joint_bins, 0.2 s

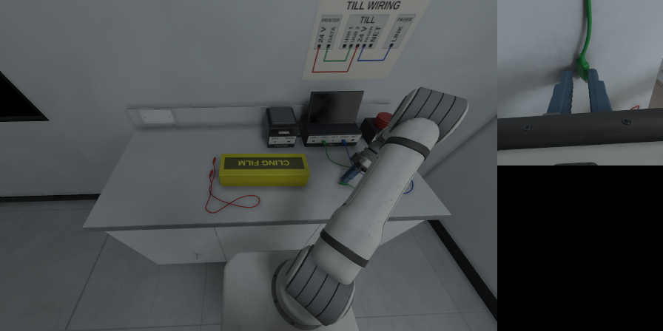R joints 41 50 88 13 77 -115, 459 -282 815, -27 52 -81, -85 26 45, 17. Torso joints 440. Base. Head -1 50. Camera 0 148 1467, 64 -2 -77, -3 -100 0

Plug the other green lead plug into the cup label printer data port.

128 126 131 128 127 127 39 128 128 128 128 128 128
